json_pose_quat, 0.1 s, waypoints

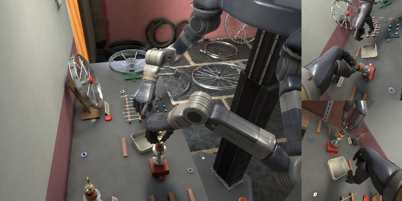R 413 -116 956, 13 11 -99, 76 63 17, 23, tips 16 21 106, 16 73 108, 6 44 74, -10 40 66, -21 39 60. L 451 46 1007, 1 -3 -100, -45 89 -3, 10, tips 15 -34 124, 21 -60 126, 4 -57 126, -12 -52 122, -27 -54 109. Base. Camera 749 489 1617, -39 -66 -64, -86 51 0
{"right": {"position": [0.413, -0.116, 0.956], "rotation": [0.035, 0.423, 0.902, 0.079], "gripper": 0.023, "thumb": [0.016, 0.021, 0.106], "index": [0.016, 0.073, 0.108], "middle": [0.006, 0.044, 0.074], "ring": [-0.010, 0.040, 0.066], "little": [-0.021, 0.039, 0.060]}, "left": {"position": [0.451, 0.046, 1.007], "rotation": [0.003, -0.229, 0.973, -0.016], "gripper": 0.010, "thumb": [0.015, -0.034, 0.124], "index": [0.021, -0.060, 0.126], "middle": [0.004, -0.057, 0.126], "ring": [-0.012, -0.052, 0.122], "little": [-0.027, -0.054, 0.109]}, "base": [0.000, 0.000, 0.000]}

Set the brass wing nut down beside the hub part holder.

{"right": {"rotation": [0.041, 0.423, 0.902, 0.077], "thumb": [0.016, 0.021, 0.107]}, "left": {"position": [0.451, 0.046, 1.026], "rotation": [0.002, -0.235, 0.972, -0.016], "gripper": 0.000, "thumb": [0.016, -0.043, 0.121], "index": [0.021, -0.053, 0.123], "middle": [0.004, -0.055, 0.124], "little": [-0.027, -0.053, 0.110]}}
